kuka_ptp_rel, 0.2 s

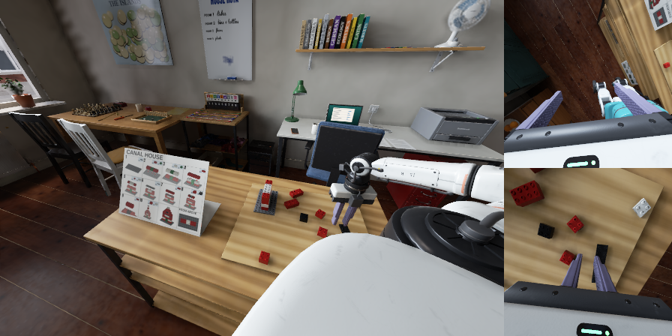R joints 89 125 -108 106 -95 71 37, 152 -613 73, 0 0 -100, -82 -57 0, 29. L joints -14 141 46 94 142 -103 38, 358 257 494, 0 0 -100, 0 -100 0, 128. Torso joints 388. Base. Head -49 33. Camera 128 -68 597, 55 -64 -55, -76 -65 0

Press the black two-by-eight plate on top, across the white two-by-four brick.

R: PTP_REL {A1 -0.27, A2 4.15, A3 -3.00, A4 0.65, A5 -1.03, A6 -3.09, A7 -4.09}
L: PTP_REL {A1 -0.03, A2 -0.04, A3 -0.03, A4 0.14, A5 -0.04, A6 0.12, A7 0.04}
SET_torso({t1 0.8})
